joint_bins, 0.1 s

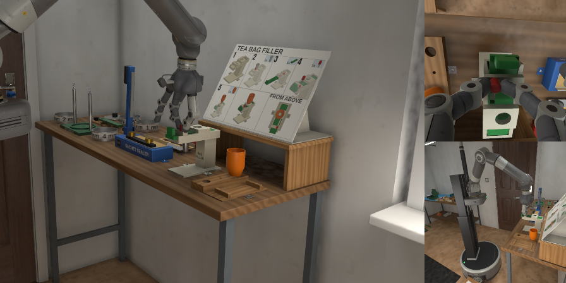R joints 55 42 34 93 -38 62 -97, 575 -282 170, 4 8 -100, 42 90 9, 10, tips 0 -17 175, 30 95 176, 0 16 177, -30 95 176. Torso joints 849. Base. Camera -706 -984 474, 88 41 -24, 43 -90 3

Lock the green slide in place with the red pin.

128 128 128 128 128 128 128 0 128 128 128 128 128 128 128 133 131 128 128 128 128 128 128 128
